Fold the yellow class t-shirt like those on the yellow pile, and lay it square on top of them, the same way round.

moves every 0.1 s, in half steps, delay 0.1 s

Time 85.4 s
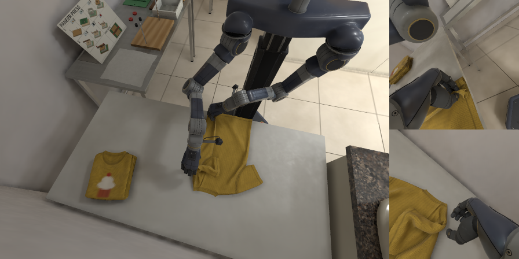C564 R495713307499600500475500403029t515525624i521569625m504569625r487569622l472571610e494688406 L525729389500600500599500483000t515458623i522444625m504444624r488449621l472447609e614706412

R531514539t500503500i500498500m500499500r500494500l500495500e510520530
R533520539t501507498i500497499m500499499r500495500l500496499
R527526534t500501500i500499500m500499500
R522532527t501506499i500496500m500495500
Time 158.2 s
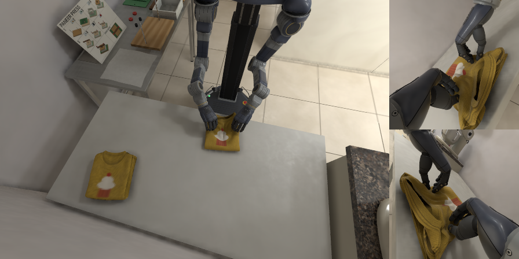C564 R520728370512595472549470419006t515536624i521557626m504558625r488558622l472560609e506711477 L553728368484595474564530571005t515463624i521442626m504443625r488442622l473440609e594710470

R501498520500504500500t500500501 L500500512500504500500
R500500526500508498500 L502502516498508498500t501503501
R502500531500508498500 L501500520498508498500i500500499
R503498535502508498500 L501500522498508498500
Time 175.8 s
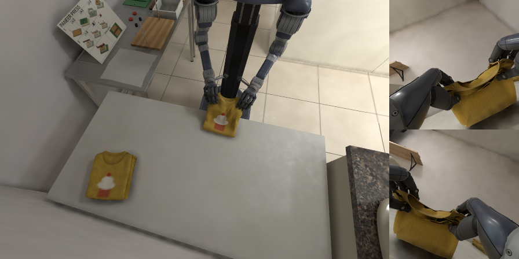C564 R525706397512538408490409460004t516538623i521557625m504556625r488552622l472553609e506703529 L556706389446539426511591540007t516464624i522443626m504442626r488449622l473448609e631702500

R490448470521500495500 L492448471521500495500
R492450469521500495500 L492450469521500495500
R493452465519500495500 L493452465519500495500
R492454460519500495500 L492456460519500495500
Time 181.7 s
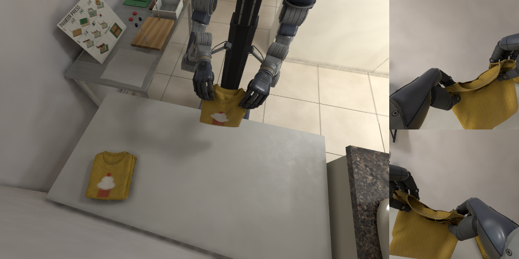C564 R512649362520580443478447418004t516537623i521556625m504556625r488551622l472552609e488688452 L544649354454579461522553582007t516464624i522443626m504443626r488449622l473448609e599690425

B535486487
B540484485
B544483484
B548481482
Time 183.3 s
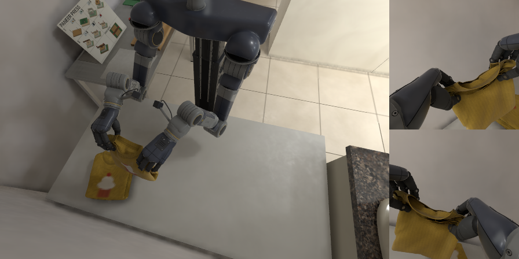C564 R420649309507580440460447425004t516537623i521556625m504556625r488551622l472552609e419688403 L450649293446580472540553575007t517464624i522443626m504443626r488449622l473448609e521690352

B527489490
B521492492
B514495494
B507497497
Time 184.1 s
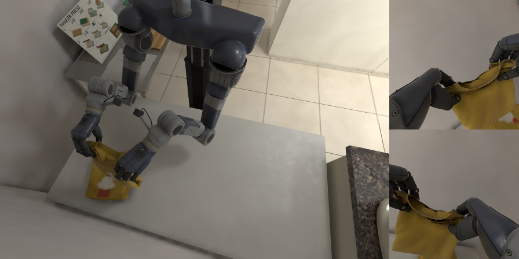C564 R407649304505580440458447427004t516537623i521556625m504556625r488551622l472552609e406688396 L436649287445580474542553574007t517464624i522443626m504443626r488449622l473448609e506690341

hold
hold
hold
hold
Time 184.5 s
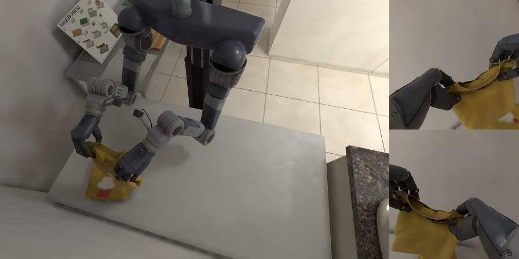C564 R407649303505580440458447426004t516537623i521556625m504556625r488551622l472552609e406688396 L435649287445580474542553574007t517464624i522443626m504443626r488449622l473448609e507690341

hold
hold
hold
hold
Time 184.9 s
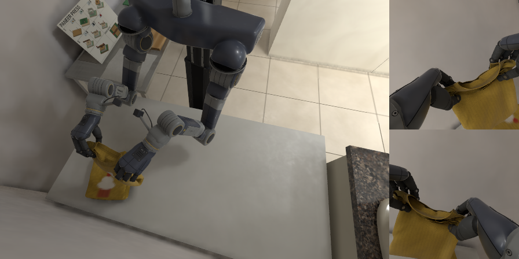C564 R407649303505580440458447427004t516537623i521556625m504556625r488551622l472552609e406688396 L435649287445580474542553574007t517464624i522443626m504443626r488449622l473448609e506690341

hold
hold
hold
hold
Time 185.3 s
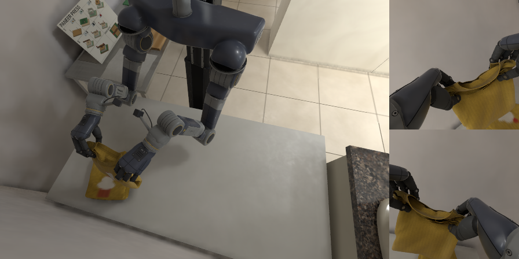C564 R407649303505580440458447427004t516537623i521556625m504556625r488551622l472552609e406688396 L435649287445580474542553574007t517464624i522443626m504443626r488449622l473448609e506690341

hold
hold
hold
hold
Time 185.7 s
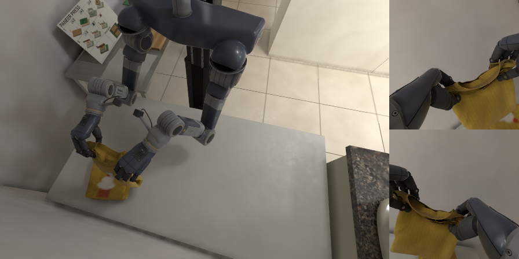C564 R407649303505580440458447427004t516537623i521556625m504556625r488551622l472552609e406688396 L435649287445580474542553574007t517464624i522443626m504443626r488449622l473448609e506690341

hold
hold
hold
hold
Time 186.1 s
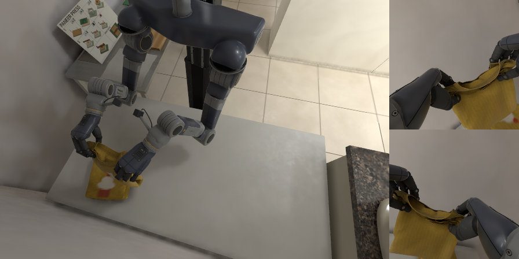C564 R407649303505580440458447427004t516537623i521556625m504556625r488551622l472552609e406688396 L435649287445580474542553574007t517464624i522443626m504443626r488449622l473448609e506690341

hold
hold
hold
R494500497500498500500 L496500499500498500500
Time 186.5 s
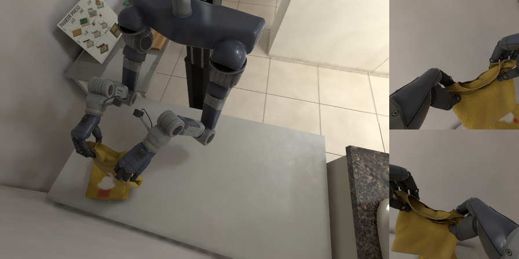C564 R407649303505580440458447427004t516537623i521556625m504556625r488551622l472552609e406688396 L435649287445580474542553574007t517464624i522443626m504443626r488449622l473448609e506690341

R489500492500496500500 L492500497500494500500
R482502487500494500500 L487502494498492500500
R478504483500490500500 L483504493500492500500
R475506480500488500500 L481504491500490500500
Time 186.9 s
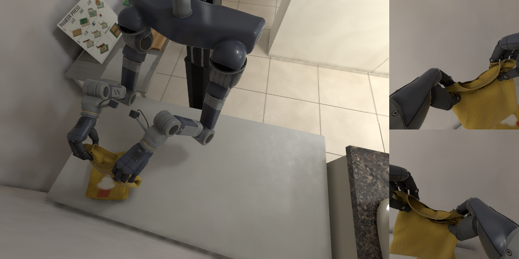C564 R404650301507580440461447425004t516537623i521556625m504556625r488551622l472552609e405687396 L433650285447580471539553575007t517464624i522443626m504443626r488449622l473448609e505690342

R471508478500488500500 L479508491500488500500
R467510475498488500500 L475512488500488500500
R468512471498488500500 L471512488500486500500
R464514469500486500500 L471514488500484502500
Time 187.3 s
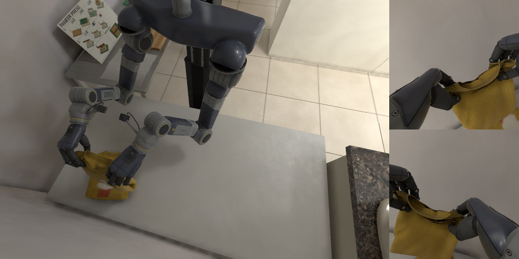C564 R397652295513580441468447421004t516537623i521556625m504556625r488551622l472552609e401685396 L428652282450580467532553579007t516464624i522443626m504443626r488449622l473448609e503689342

R462516468500484500500 L471518488498484502500
R462520470498486500500 L470520486498486500500
R462522468498486502500 L468520485500486500500
R464522467500484502500 L468522485500484500500
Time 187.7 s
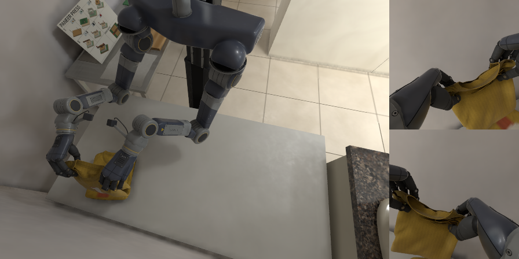C564 R389657287520580443477447418004t516537623i521556625m504556625r488551622l472552609e397682395 L421657279454580461523553582007t516464624i522443626m504443626r488449622l473448609e499688343

R464522469500484500500 L469524488500484500500
R466522469498486500500 L471524488500484500500
R468524471500488500500 L471524488500486500500
R471522474500488500500 L473522488500488502500
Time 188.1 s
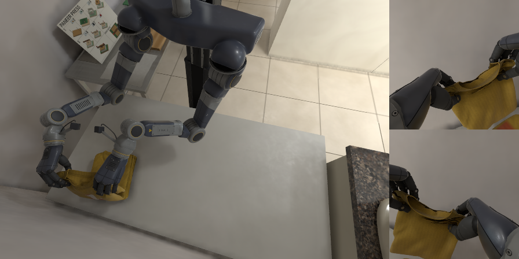C564 R380662280527580446487447416004t516537623i521556625m504556625r488551622l472552609e393677392 L413662275459580456513553584007t516464624i522443626m504443626r488449622l473448609e495686344

R475520474500488500500 L477520489500488502500
R479518477500490502500 L479518491500488500500
R480516481500492502500 L481516491498490500500
R486514486500494500500 L487514494498492500500
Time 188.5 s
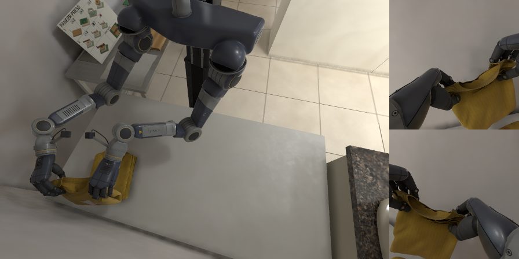C564 R374668274532580449496447415004t516537623i521556625m504556625r488551622l472552609e391669385 L407668272463580452504553585007t516464624i522443626m504443626r488449622l473448609e490684344

R491508491500494500500 L490508497
R497504495 L496502499500498500500
hold
hold
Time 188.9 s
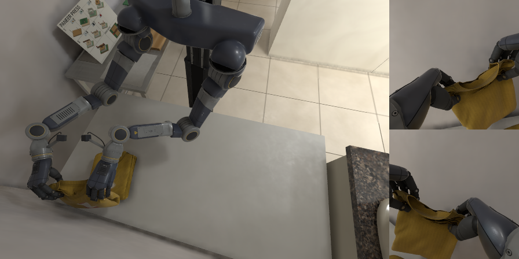C564 R372669272533580450498447415004t516537623i521556625m504556625r488551622l472552609e390666383 L405669271465580451502553585007t516464624i522443626m504443626r488449622l473448609e489683344

hold
R502498502
L504500501
hold
hold
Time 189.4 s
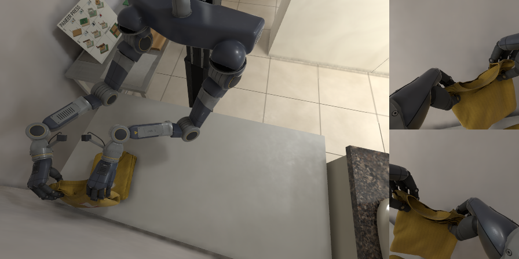C564 R372669272533580450498447415004t516537623i521556625m504556625r488551622l472552609e390666383 L405669271465580451502553585007t516464624i522443626m504443626r488449622l473448609e489683344

hold
hold
R506508503500504500500 L507506495500502502500
R510518503500508500500 L510516489500506502500
R512522504500510500500 L510524487500510500500
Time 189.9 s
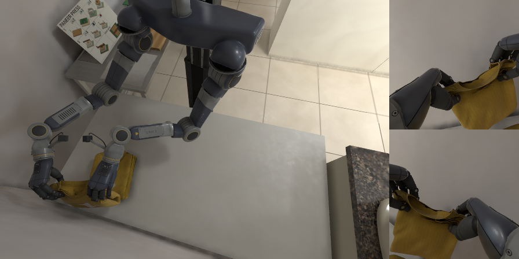C564 R373671272532580449496447415004t516537623i521556625m504556625r488551622l472552609e391667384 L406671270464579451503553585007t516464624i522443626m504443626r488449622l473448609e489683344

R512522504498510500500 L509524493500512500500
R507522509 L508524503
R504524517496502501500 L502524512496502501500
R500524526494500501500e505524525 L498524526494500501500
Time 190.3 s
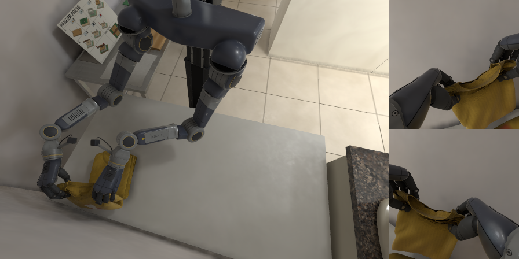C564 R374676273529579446491446416004t516537623i521556625m504556625r488551622l472552609e393673387 L407676269461579453508554584007t516464624i522443626m504443626r488449622l473448609e494686344

R499524534494500501500 L501524538494498501500
R499522536494498501500 L500524540494498501500
R499524536492496501500 L501526538492498501500
R499526534492496501500 L499526538492498501500
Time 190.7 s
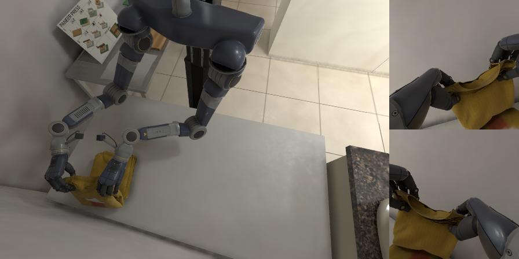C564 R373682280529576442492442419004t516537623i521556625m504556625r488551622l472552609e395680394 L406682277460576449507558581006t516464624i522443626m504443626r488449622l473448609e497690349

R499528534492498501500 L499526538492496501500
R499526534490498501500 L501528538490496501500
R499526534490496501500 L501528538490498501500
R499524534490496501500 L499526536490498501500
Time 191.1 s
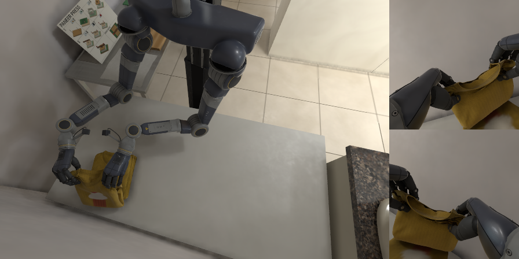C564 R373688288530572438494436423004t516537623i521556625m504556625r488551622l472552609e399686400 L406688285461572443505564577006t516464624i522443626m504443626r488449622l473448609e500693354

R499526534490498501500 L499526536490498501500
R499526532492498501500 L501526535492498501500
R499524532492498501500 L501524535492498501500
R500522530492498501500 L499524532492498501500
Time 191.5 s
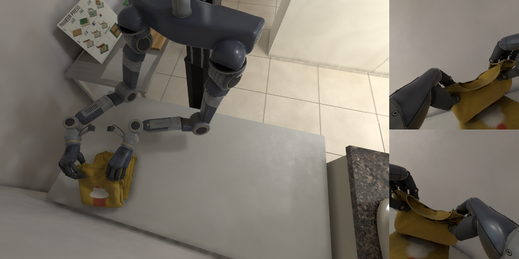C564 R372694295530568433496431428004t516537623i521556625m504556625r488551622l472552609e404690404 L405694293462568437504569572006t516464624i522443626m504443626r488449622l473448609e502695357

R500522528492498501500 L500522530492498501500
R500520526494498499500 L500520526492498501500
R501518524494500499500 L501518524494500501500
R501516522494500501500 L501516522494500499500
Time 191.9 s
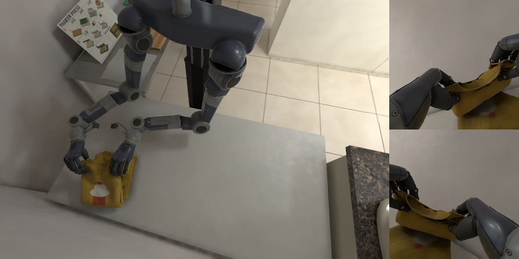C564 R372700301531563429497426433004t516537623i521556625m504556625r488551622l472552609e408693409 L405699300462563432503574567006t516464624i522443626m504443626r488449622l473448609e503696359

R501512518496498501500 L501512518
R503506510498498500500 L502506512498500500500
hold
hold
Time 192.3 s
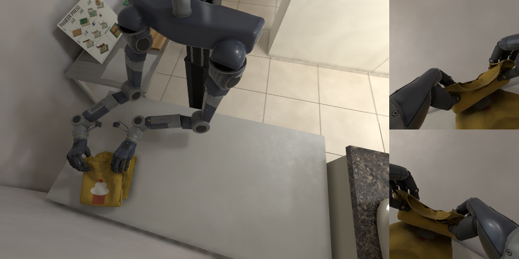C564 R372701304531562428497425434004t516537623i521556625m504556625r488551622l472552609e409694410 L404701302463562431503576565006t516464624i522443626m504443626r488449622l473448609e503696360

hold
hold
hold
L504498499
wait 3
R501502508498500502500 L503504508498498502500
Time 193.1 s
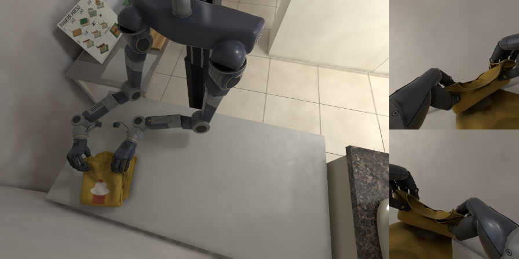C564 R372701303532562428497425434004t516537623i521556625m504556625r488551622l472552609e408694409 L405701302463562431503575566006t516464624i522443626m504443626r488449622l473448609e504696360

R502508516496500501500 L502508516496498501500
R501512522494500499500 L501512522494500499500
R501514524494500499500 L503516523494500501500
R501518524494500501500 L503518525494500501500
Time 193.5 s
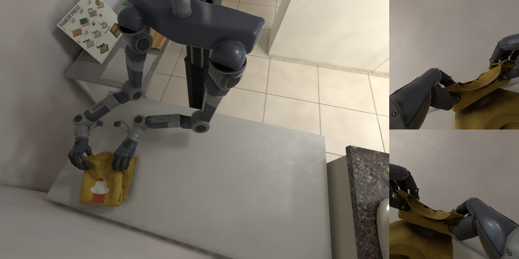C564 R371704307532559426497422437004t517537623i521556625m504556625r488551622l472552609e410695411 L405703305463559428502578563006t516464624i522443626m504443626r488449622l473448609e504696361

R503520525494500501500 L500518526492500501500
R502522527492498501500 L502520527492498501500
R500522526492498501500 L502522529494498501500
R500520526494500501500 L500522528494500499500
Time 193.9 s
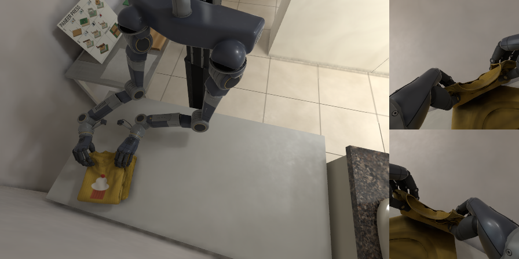C564 R371708312532556423498419441004t517537623i521556625m504556625r488551622l472552609e412696413 L405707310463555425502581559006t516464624i522443626m504443626r487449622l473448609e503696362

R503522525494500501500 L500522526492500499500
R503520523494498499500 L503522523494498501500
R501520518494498499500 L503520519496498501500
R502518514 L502518514496500499500
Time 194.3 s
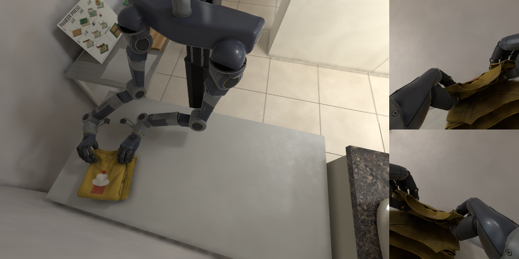C564 R371713317532552421498417445004t517537623i521556625m504556625r487551622l472552609e413697414 L404713316464552422501584555007t516464624i522443626m504442626r487449622l473448609e501696363

R503514510498500502500 L502516512496500499500
R503510507r500498499 Li498512496
R502506502500500500500 L504508503
hold
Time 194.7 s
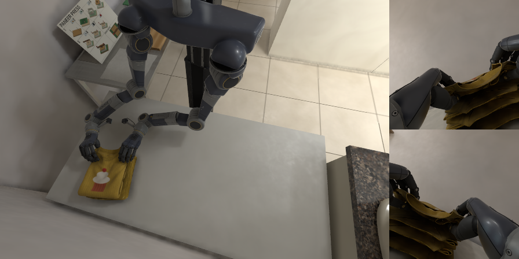C564 R371716319532549419499415447004t517537623i521557625m504556625r487553623l472552609e413697414 L404715318464549421501585552007t516463624i521442626m504441626r487448622l473448609e499695363

R502502500 Lr500502499
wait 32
R504496501 L506498499
R506490499t500511496i499492497m500497499r500499499l500502500 L506492499t501486495i500511496m500507497r500500499l500499500
R506488499t499504499i500498499m500501500r500504499l500506500 L506492499t500494498i500504498m500502498r500495500l499494500
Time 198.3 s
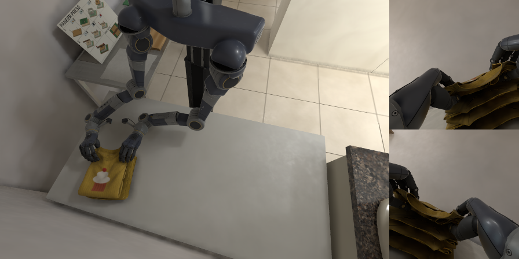C564 R371715319532549419499415447004t517537623i521557625m504556625r487553622l472552609e413697414 L404715318464549421501585552007t516464624i521442626m504441626r487449622l473448609e499695363

R504490499t499496501i500504500m500505500r501508499l500509500 L507492497t500501500i500499499m500499499r500491500l500493500
R502492498t499493501i500507500m500507500r501511500l500511500 L505492497t500506500i499494499m500495499r501488500l500491500
R501492496t498494501i500505500m500505500r500507500l500507500 L503492496t499503500i499497499m500498499r501494500l500493500
R501492496t499491500i500506500m500506500r500507500l501508500 L502492498t499507499i499492499m500493499r500493500l500492500
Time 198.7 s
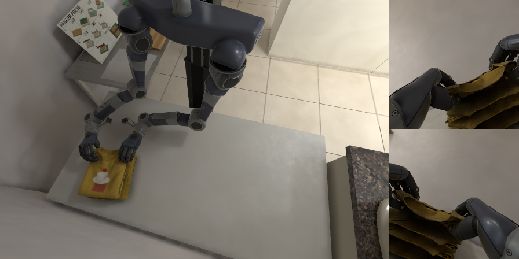C564 R371714319532550419499415447015t516532624i521562625m504562625r488562621l472563609e414697415 L405713317464550421501585553016t516469625i521438625m504438625r487438622l472440609e500696363

R502492500t499496500i500503500m500503500r500503500l501504500 L504492501i500495500m500497500r500497500l500494500
R501492504t500494500i500505500m500505500r500506500l500506500 L506494503t500509499i500494500m500494500r500494500l500492500
R499494506r500504500 L507494505t500505500r500495500l500494500
R497494510t500495500i500505500m500505500r500505500l500506500 L507494511t500504500i500496500m500495500r500494500l500494500
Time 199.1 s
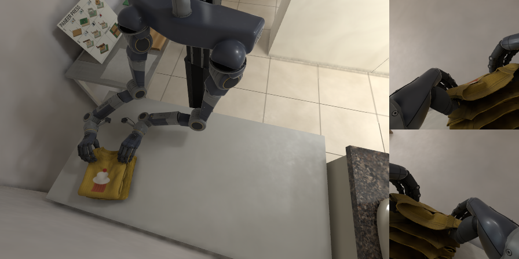C564 R371712319532550419499415447028t515525624i521568625m504568625r488568621l472570609e414697415 L405712317464550421501585553029t515476624i521431625m504432625r488432622l472430609e501696363

R496492516 L508494515t500505501i500495501m500495501r500494500l500494500
R495494520t500496500i500505500m500505500r500505500l500505500 L511494520t500505500m500496500
R497494524t500497500 L513494522t500505500i500496500m500496500r500496500l500496500
R494494527t500496500i500505500m500505500r500505500l500504500 L512494526t500505501i500497500m500497500r500497500l500497500
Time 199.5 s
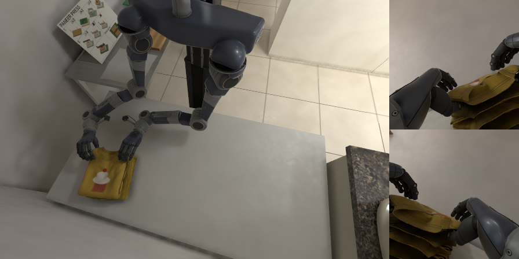C564 R370711322532550419499415447038t515521624i521573626m504573625r488574621l472576609e414697416 L407711321464550421501585553040t515481624i521426626m504426625r488425622l472424609e503697364

R492494531i500503500m500503500 L514496530t500504500i500496499m500497500r500497500l500497500
R491492533t500495500i500504500m500504500r500504500l500504500 L515496535t500504500i500496500m500496500r500496500l500496500
R491492535 L515494535t500504500
R491494537t500495500i500505500m500505500r500505500l500505500 L517492535t500504500i500496500m500496500r500496500l500496500
